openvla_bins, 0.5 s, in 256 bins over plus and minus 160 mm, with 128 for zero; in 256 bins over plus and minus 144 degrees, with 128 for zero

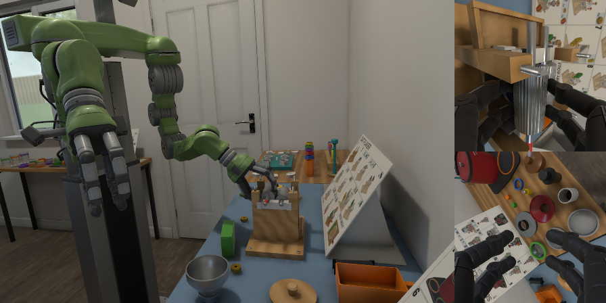R -172 69 410, 37 87 -32, -37 45 81, 38, tips 18 -27 147, 18 27 146, -18 27 146, -18 -27 146. L 128 124 867, 76 64 -7, 59 -73 -35, 33, tips 19 24 146, 18 -25 146, -18 -25 146, -18 24 146. Base. Camera 466, -8 -97 -21

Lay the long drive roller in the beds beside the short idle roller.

128 128 128 128 128 128 78 128 128 128 128 128 128 128 128 128 128 128 128 129 137 129 128 128 128 36 128 128 128 128 128 128 128 129 127 128 128 128 128 128 128
